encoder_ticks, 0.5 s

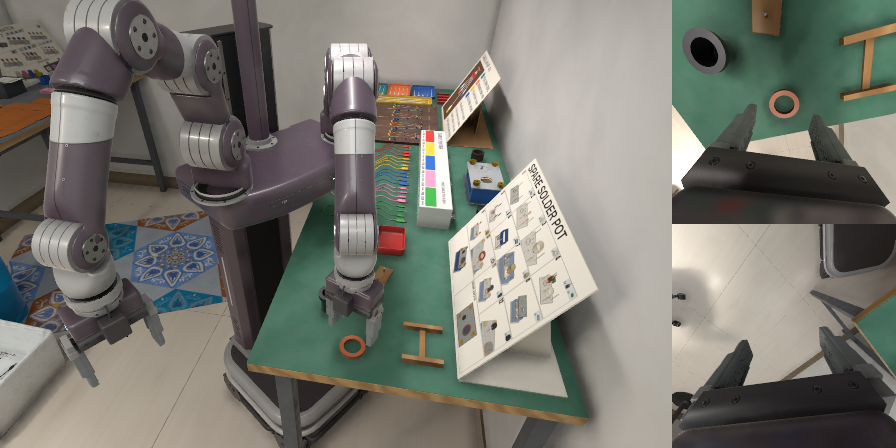R joints 60 13 38 96 0 33 -60, 239 -501 939, 0 0 -100, 0 100 0, 94. L joints -45 51 22 63 0 44 -35, 415 -161 866, 0 1 -100, 98 18 0, 74. Torso joints 722. Base. Camera 756 -555 1482, -57 58 -58, 71 70 0
2731,2194,2484,3139,2047,2422,1366,94,1540,2624,2296,2770,2044,2553,1651,74,722,0,0,2048

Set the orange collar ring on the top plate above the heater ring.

2732,2195,2484,3138,2047,2423,1365,94,1541,2655,2305,2756,2046,2520,1649,74,722,0,0,2048
